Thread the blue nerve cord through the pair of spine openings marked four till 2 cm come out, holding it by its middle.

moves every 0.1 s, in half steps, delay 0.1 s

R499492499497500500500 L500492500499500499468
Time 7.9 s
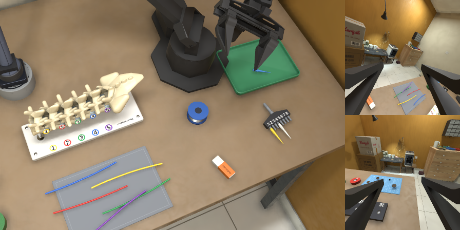C561 R323700298547517413413491451066 L546670372474508404410463522066

L490496496499504496500
L476500490502508490500
L449510479506518483500
L421522467510526476500
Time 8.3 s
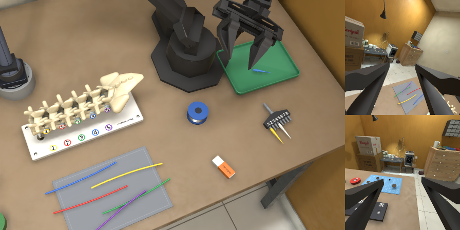C561 R323700298547517413413491451066 L545671371473509404410464522045

L403532460515534472500
L390540456516536468500
L388546453516536468500
L386546451515536466500
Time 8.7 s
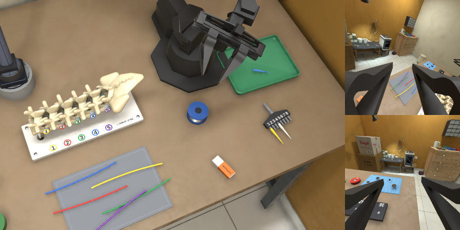C561 R323700298547517413413491451066 L529677365458523412411475537034

L389550449515536469500
L389552446513534468500
L389554443513534468500
L386558443513534468500
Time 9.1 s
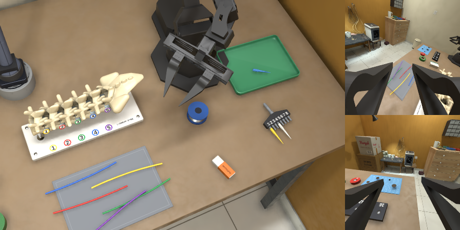C561 R323700298547517413413491451066 L511688358446540426416485553034

L389562443513534468500
L392568443513534471500
L395572446513534471500
L399578447513534471500
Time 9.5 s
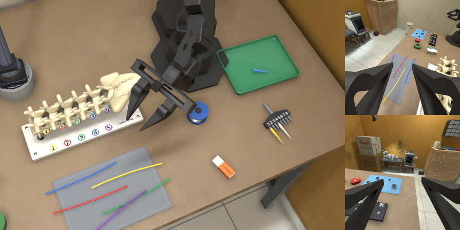C561 R323700298547517413413491451066 L493700350441557442426493567034

L402584450512534472500
L403590452512534472500
L410596456512534472500
L417604460512536472500
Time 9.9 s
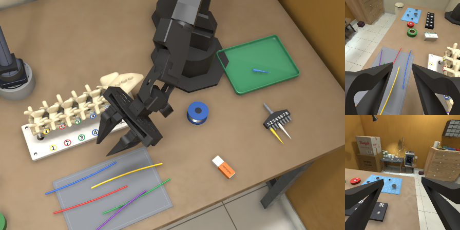C561 R323700298547517413413491451066 L478716343442571460440496580034

L433604468512532475500
L449596476509526480500
L466574485506520486500
L478552491502514490500
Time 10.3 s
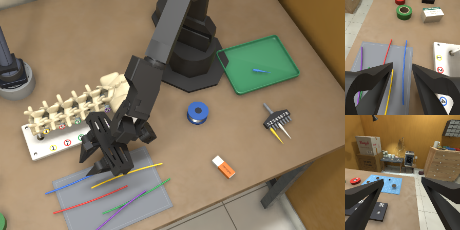C561 R323700298547517413413491451066 L469735340448582476453497588034

L485528490499510496500
L487510490
L490498490
L492490489
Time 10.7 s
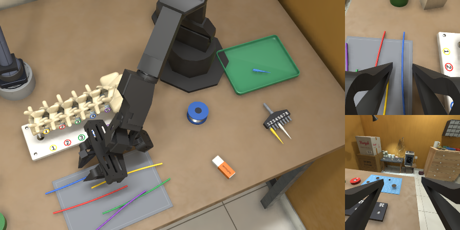C561 R323700298547517413413491451066 L467742340450584480458496591034

hold
hold
L489498488497500503485
L487512487
L487522487497502503500
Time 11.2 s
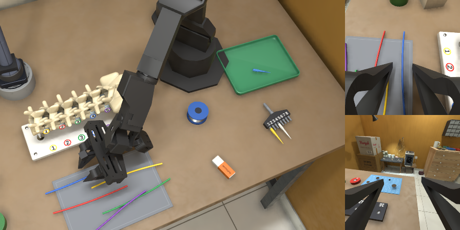C561 R323700298547517413413491451066 L467742340450584480458496591031

L487522487
L490518490
L492512491497500503500
hold
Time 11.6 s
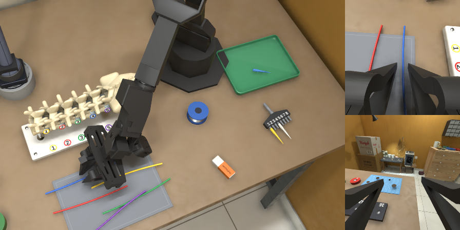C561 R323700298547517413413491451066 L467748340449584481459496591019

L494498494
hold
L496498496499500501500
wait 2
L496498496499500501481
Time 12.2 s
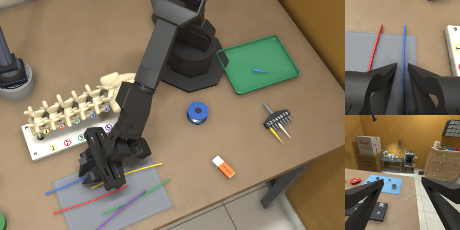C561 R323700298547517413413491451066 L466748339449584481459496591019

hold
hold
hold
hold
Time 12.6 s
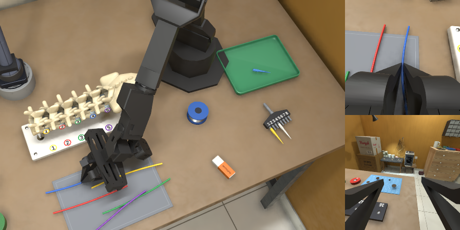C561 R323700298547517413413491451066 L467748338449583480457496590002

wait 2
L493486504
L494472503499506501500
L501450501497516503500
L509428497491528506500
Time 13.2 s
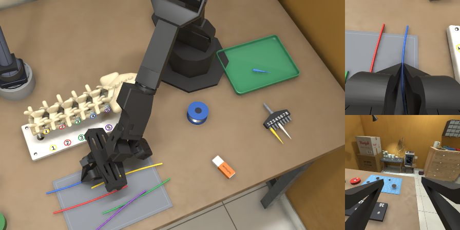C561 R323700298547517413413491451066 L467748339449584482459495591002

L520412483486536508500
L529412475483540511500
L532420475483542511500
L529426478483544511500
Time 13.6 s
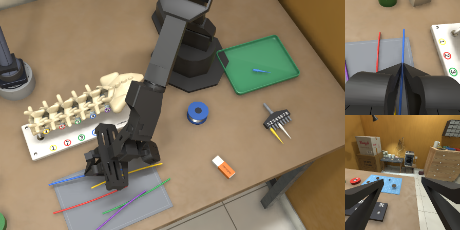C561 R323700298547517413413491451066 L470741340444582491478496598002

L526432478481544512500
L526438478481544512500
L526446481483544511500
L527454482484544510500
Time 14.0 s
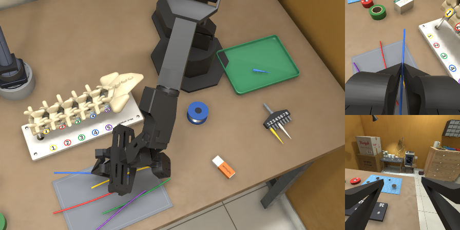C561 R323700298547517413413491451066 L474733338438578500504503600002

L527462485487546510500
L526466486487546510500
L526470486487544510500
L524472488486544508500
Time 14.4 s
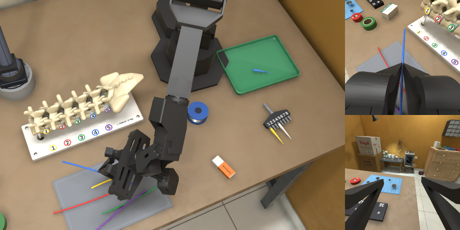C561 R323700298547517413413491451066 L479729337436576512529509595002

L523472489486544508500
L521474490486546508500
L519476490486546508500
L519478490486546508500
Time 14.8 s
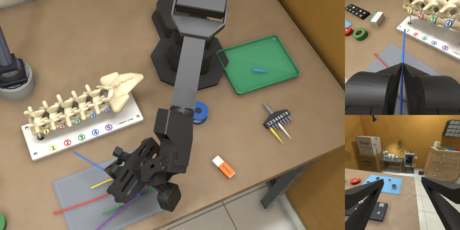C561 R323700298547517413413491451066 L482727337437574524552516584002

L517478492486544508500
L516480496487544510500
L513482499487544510500
L511484500486546508500
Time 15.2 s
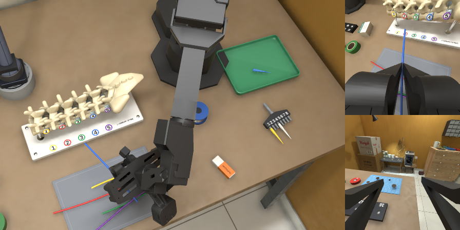C561 R323700298547517413413491451066 L484726337441573536570523567002

L506484503486546508500
L498484510486544508500
L488486522489534508500
L481488529
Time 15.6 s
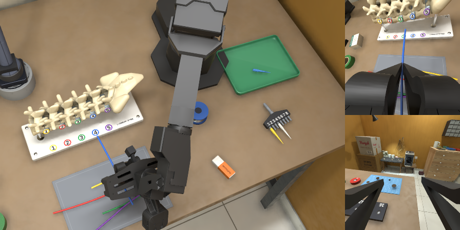C561 R323700298547517413413491451066 L486725339448573545583530547002

L481488529494510503500
L484484527
L487476518
hold
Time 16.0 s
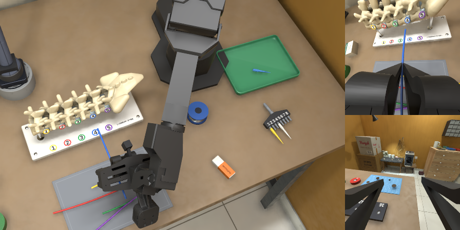C561 R323700298547517413413491451066 L484727344450572548585531542002

hold
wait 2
L491474506
L490472513
L486470520
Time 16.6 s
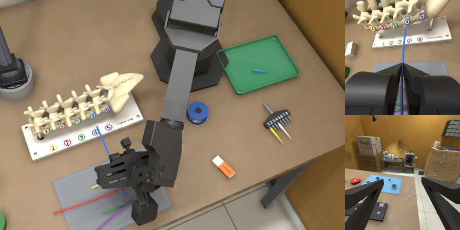C561 R323700298547517413413491451066 L484727345451572548586530542002

L481468524494500503500
L478466526496500504500
L477466531
L478468532
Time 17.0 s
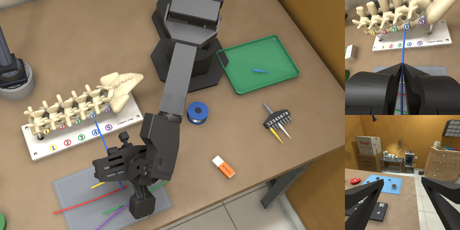C561 R323700298547517413413491451066 L482726348450572548586531542002

L477472534497500503500
L477476534
L477480534
L478480535496500504500
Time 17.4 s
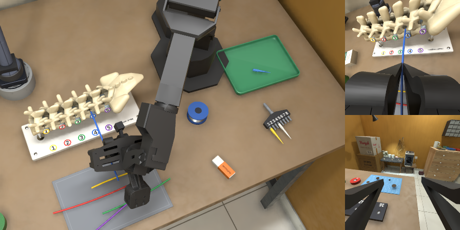C561 R323700298547517413413491451066 L479724353450571549585531542002

L480480534
L480482534497498503500
L480482534
L477484534497498503500
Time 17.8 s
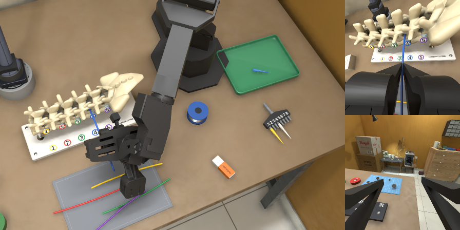C561 R323700298547517413413491451066 L477724359450571550585531542002

L477482534497500506500
L477482534
L478482532
L480482528497500503500
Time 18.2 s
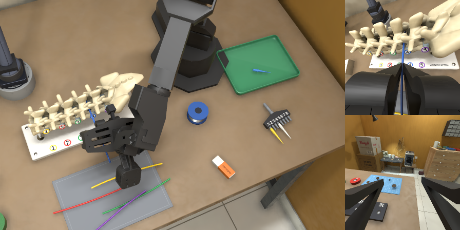C561 R323700298547517413413491451066 L474725364449570550585531543002

L483484522
L487484515
hold
hold
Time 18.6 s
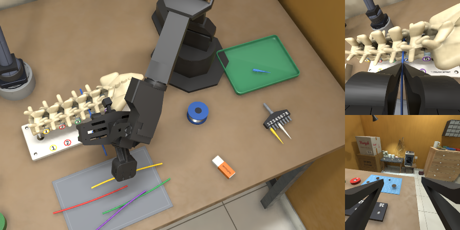C561 R323700298547517413413491451066 L472725368449569551585530543002

hold
L494482500494498503511
hold
hold
hold
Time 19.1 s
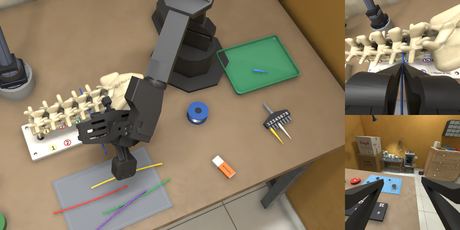C561 R323700298547517413413491451066 L472725368449570551585531543002

hold
hold
L496482499
L502488484
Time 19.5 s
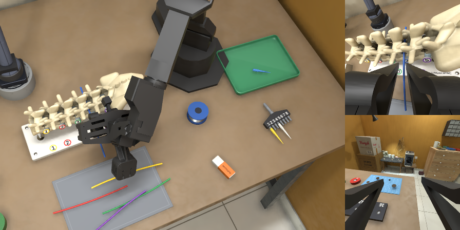C561 R323700298547517413413491451066 L472725368449570550585531543013

L508490468
L518480447
L527464433
L535438433
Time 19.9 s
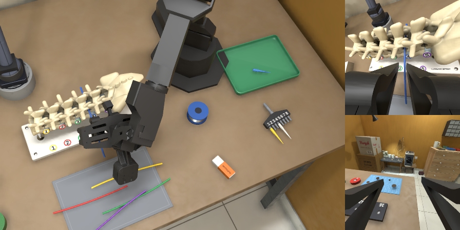C561 R323700298547517413413491451066 L473724364449570550585531543013

L538416441497500503500
L538408455
L532410469
L522432482
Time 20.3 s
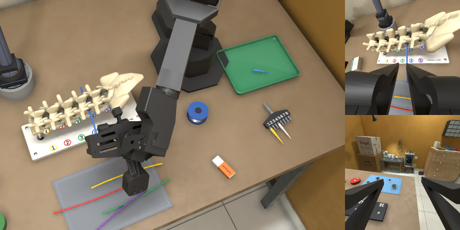C561 R323700298547517413413491451066 L479714356449569551585531543013

L512450489
hold
hold
hold
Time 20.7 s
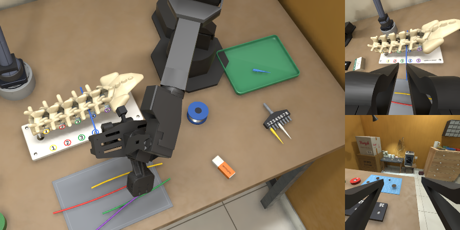C561 R323700298547517413413491451066 L481710355449568552585530543013

hold
hold
hold
hold
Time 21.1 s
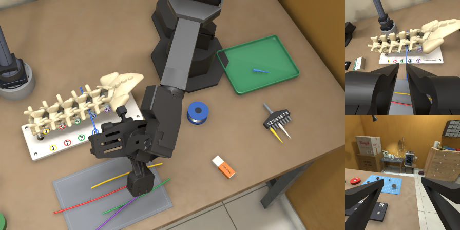C561 R323700298547517413413491451066 L481710355449568552585530543013

hold
hold
hold
hold
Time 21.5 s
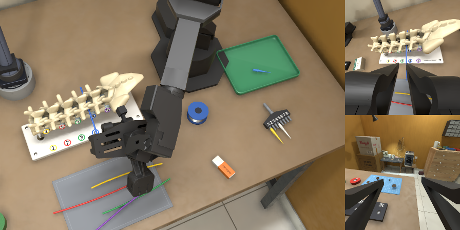C561 R323700298547517413413491451066 L481710355449568552585530543013

done
